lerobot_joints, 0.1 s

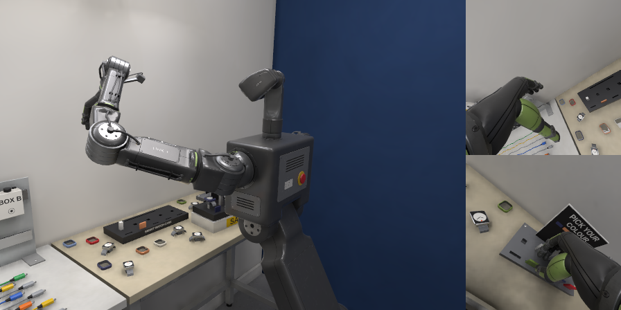R joints 75 71 -91 94 -117 44 -144, 531 -405 77, -1 -1 -100, 100 -1 -1, 16, tips 16 31 124, 24 62 125, 6 62 125, -10 40 66, -21 39 59. L joints 117 53 -73 91 84 -98 37, 498 289 462, 0 0 -100, -100 0 0, 96, tips 15 12 123, 21 -106 124, 4 -106 125, -13 -107 122, -28 -104 102. Torso joints 474. Base. Camera -532 947 657, 58 -78 -23, -80 -60 3
{"right_j1.pos": 74.9, "right_j2.pos": 70.8, "right_j3.pos": -90.6, "right_j4.pos": 93.7, "right_j5.pos": -117.4, "right_j6.pos": 43.7, "right_j7.pos": -144.5, "right_grip.pos": 16, "right_thumb_x.pos": 15.5, "right_thumb_y.pos": 31.4, "right_thumb_z.pos": 124.1, "right_index_x.pos": 23.8, "right_index_y.pos": 61.9, "right_index_z.pos": 125.3, "right_middle_x.pos": 6.3, "right_middle_y.pos": 62.0, "right_middle_z.pos": 125.0, "right_ring_x.pos": -10.2, "right_ring_y.pos": 40.4, "right_ring_z.pos": 66.2, "right_little_x.pos": -21.2, "right_little_y.pos": 38.6, "right_little_z.pos": 59.4, "left_j1.pos": 116.5, "left_j2.pos": 53.3, "left_j3.pos": -73.2, "left_j4.pos": 91.4, "left_j5.pos": 84.0, "left_j6.pos": -98.5, "left_j7.pos": 36.9, "left_grip.pos": 100, "left_thumb_x.pos": 15.1, "left_thumb_y.pos": 12.0, "left_thumb_z.pos": 123.1, "left_index_x.pos": 21.1, "left_index_y.pos": -105.6, "left_index_z.pos": 124.2, "left_middle_x.pos": 4.0, "left_middle_y.pos": -106.2, "left_middle_z.pos": 125.3, "left_ring_x.pos": -12.5, "left_ring_y.pos": -106.9, "left_ring_z.pos": 121.5, "left_little_x.pos": -28.1, "left_little_y.pos": -104.4, "left_little_z.pos": 102.2, "t1.pos": 474.2, "forward.pos": 0.0, "left.pos": 0.0, "turn_left.pos": 0.0}

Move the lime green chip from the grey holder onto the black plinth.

{"right_j1.pos": 74.4, "right_j2.pos": 70.6, "right_j3.pos": -90.8, "right_j4.pos": 93.4, "right_j5.pos": -118.1, "right_j6.pos": 43.0, "right_j7.pos": -143.9, "right_grip.pos": 17, "right_thumb_x.pos": 15.5, "right_thumb_y.pos": 31.1, "right_thumb_z.pos": 124.2, "right_index_x.pos": 23.8, "right_index_y.pos": 62.2, "right_index_z.pos": 125.5, "right_middle_x.pos": 6.3, "right_middle_y.pos": 62.4, "right_middle_z.pos": 125.1, "right_ring_x.pos": -10.2, "right_ring_y.pos": 40.4, "right_ring_z.pos": 66.3, "right_little_x.pos": -20.8, "right_little_y.pos": 38.7, "right_little_z.pos": 59.4, "left_j1.pos": 116.5, "left_j2.pos": 53.4, "left_j3.pos": -73.2, "left_j4.pos": 91.5, "left_j5.pos": 84.0, "left_j6.pos": -98.5, "left_j7.pos": 36.9, "left_grip.pos": 100, "left_thumb_x.pos": 15.1, "left_thumb_y.pos": 12.0, "left_thumb_z.pos": 123.1, "left_index_x.pos": 21.1, "left_index_y.pos": -105.6, "left_index_z.pos": 124.2, "left_middle_x.pos": 4.0, "left_middle_y.pos": -106.2, "left_middle_z.pos": 125.3, "left_ring_x.pos": -12.5, "left_ring_y.pos": -106.9, "left_ring_z.pos": 121.5, "left_little_x.pos": -28.1, "left_little_y.pos": -104.4, "left_little_z.pos": 102.2, "t1.pos": 474.2, "forward.pos": 0.0, "left.pos": -0.2, "turn_left.pos": 0.0}
